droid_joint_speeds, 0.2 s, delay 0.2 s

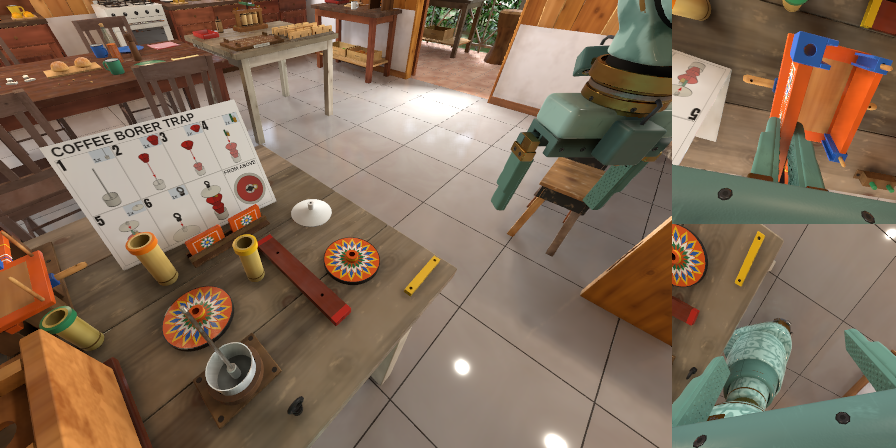R joints 142 55 -115 113 151 -111 89, 432 -268 329, 1 -1 -100, 0 -100 1, 110. L joints 92 73 -68 70 129 -130 -93, 470 588 237, -1 1 -100, -70 71 1, 9. Torso joints 291. Base. Head 0 45. Camera 167 0 548, 71 0 -71, 0 -100 0

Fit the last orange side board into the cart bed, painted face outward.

[0.00, 0.00, 0.00, 0.00, 0.00, 0.00, 0.00, 0.00, -0.01, 0.01, 0.00, 0.00, -0.01, 0.02, -0.02, 1.00, 0.000, 0.000, 0.000, 0.00, 0.00, 0.00]
